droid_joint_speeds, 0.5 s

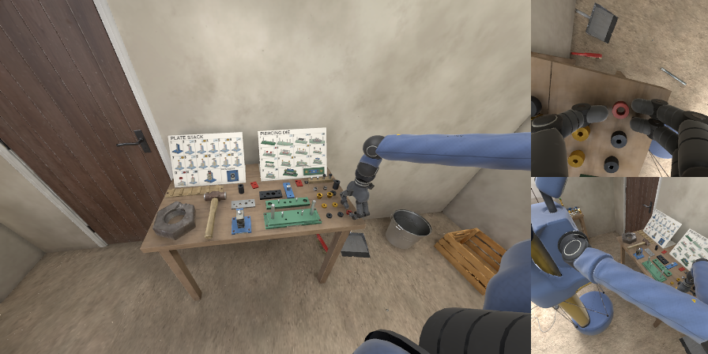R joints 110 73 -128 108 -71 0 -60, 612 -580 813, -2 0 -100, -100 -6 2, 32, tips 0 -28 159, 15 26 160, -15 27 160. Torso joints 673. Base. Head -14 38. Camera 139 -30 1501, 76 -19 -62, -24 -97 -1

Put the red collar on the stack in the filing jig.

[-0.07, 0.01, 0.07, -0.01, -0.01, -0.02, -0.01, 0.80, 0.000, 0.004, 0.000, 0.000, -0.004, 0.000, 0.000, -0.004, 0.000, -0.004, 0.000, 0.000, 0.000, 0.00, 0.00]
